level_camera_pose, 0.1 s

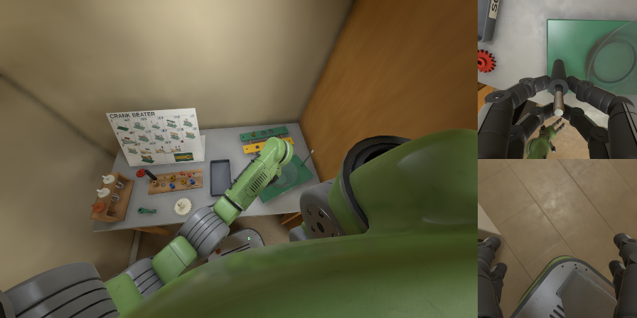R 312 1095 -167, 37 88 -29, -49 -8 -87, 126, tips 18 -74 147, 18 74 147, -18 74 147, -18 -74 147. L 117 671 269, -1 100 0, 89 1 46, 14, tips 19 16 146, 18 -14 146, -18 -6 145, -18 5 145. Base. Head -20 60. Camera 1661, 0 87 50, 100 0 0
R578774208537588471451492413126t500500500i500500500m500500500r500500500 L529668317499600500589501546014t500500500i500500500m500500500r500500500 B500500500 E500500

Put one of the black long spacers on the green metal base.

L529675317499600500589500546000t500489496i499516494m500514493r500486492
